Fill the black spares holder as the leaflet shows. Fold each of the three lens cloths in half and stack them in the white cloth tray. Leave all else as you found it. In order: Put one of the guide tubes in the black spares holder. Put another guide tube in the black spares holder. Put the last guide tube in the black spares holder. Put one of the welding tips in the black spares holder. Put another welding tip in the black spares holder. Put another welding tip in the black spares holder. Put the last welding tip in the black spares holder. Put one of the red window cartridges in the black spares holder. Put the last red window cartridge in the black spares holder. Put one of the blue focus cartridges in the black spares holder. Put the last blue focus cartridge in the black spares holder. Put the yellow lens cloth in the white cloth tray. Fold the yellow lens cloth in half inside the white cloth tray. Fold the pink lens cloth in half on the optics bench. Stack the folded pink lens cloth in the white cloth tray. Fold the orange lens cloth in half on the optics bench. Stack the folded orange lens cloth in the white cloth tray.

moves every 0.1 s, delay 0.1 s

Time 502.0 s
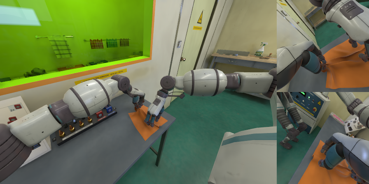C533 R523617347500600499425499434030t521532653i530584655m506583654e640539326 L499610380500600500425500434000t521451652i530433654m506434653e405562277 E458532

R501499502t500498500i500502500m500503500
R502498503t500495500i500505500m500506500
R503497504
R504497503
hold
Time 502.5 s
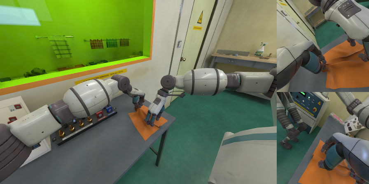C533 R524616348500600500425499434039t521528653i530588655m506588654e640539325 L499610380500600500425500434000t521451652i530433654m506434653e405562277 E458532

hold
hold
R500502500
R500504500
R500507500
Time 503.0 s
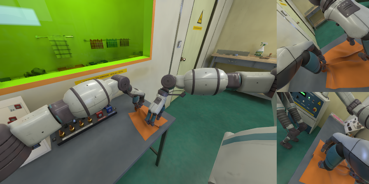C533 R524616349500600499425499434040t521528653i530588655m506589654e641539325 L499610380500600500425500434000t521451652i530433654m506434653e405562277 E458532

R500509500
R500510500
R500510500
R500508500
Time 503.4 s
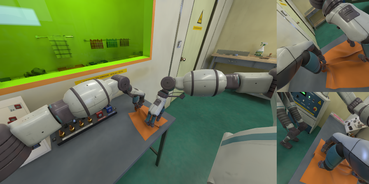C533 R524620349500600499425499434040t521528653i530588655m506589654e640539326 L499610380500600500425500434000t521451652i530433654m506434653e405562277 E458532

R500505500
R500502500
hold
hold
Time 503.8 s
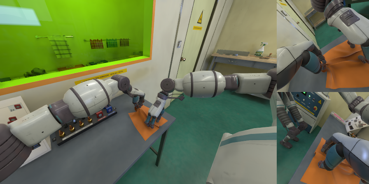C533 R524622349500600499425499434040t521528653i530588655m506589654e640539326 L499610380500600500425500434000t521451652i530433654m506434653e405562277 E458532

hold
R500501500
R500502500
R500502500
R500503500
Rt501500500
hold
hold
Rt501501500
Ri501500500
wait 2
Rt501497500i500503500m500503500
Rt501493500i500508500m500507500
